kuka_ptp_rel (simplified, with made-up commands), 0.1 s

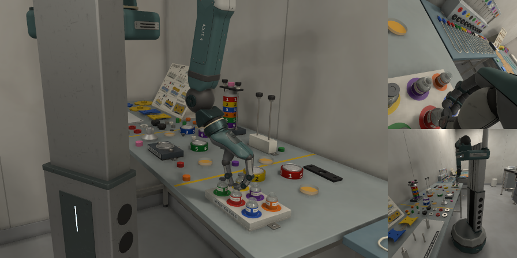R joints 99 79 111 -48 -7, 5 -425 77, -7 -1 -100, -6 -100 1, 11, tips 14 33 124, 24 59 125, 6 59 125. Torso joints 980. Base. Camera -742 -731 444, 83 48 -27, 51 -86 1

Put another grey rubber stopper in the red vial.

GRIP(11.4)
SET_thumb({thumb_x 0.0, thumb_y -3.2, thumb_z 0.2})
SET_index({index_x 0.0, index_y 2.0, index_z 0.1})
SET_middle({middle_x 0.0, middle_y 2.0, middle_z 0.1})
